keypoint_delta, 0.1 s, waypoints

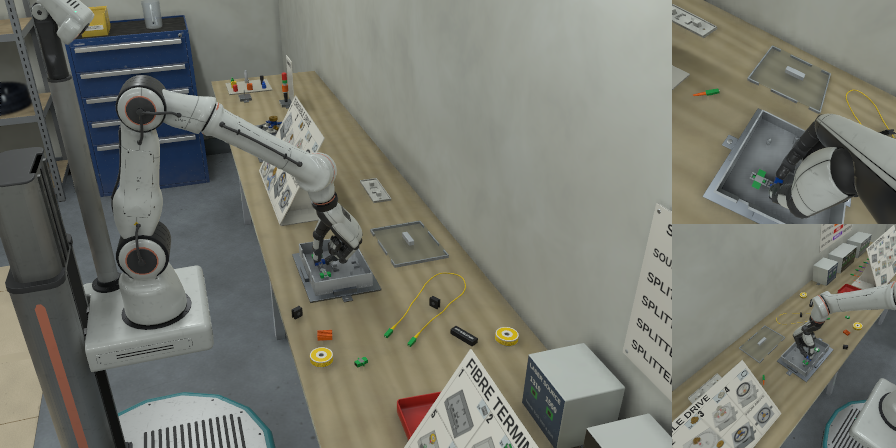R -62 910 1466, -43 90 10, 90 40 19, 0, tips 22 50 177, 23 80 177, 9 62 94, -14 59 84, -31 58 76. Base. Camera 952, -2 48 88, 100 4 0

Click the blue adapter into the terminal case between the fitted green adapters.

R497510500500499500500499500t500511497i500500500m500500501r500500500l501500500 B500500500
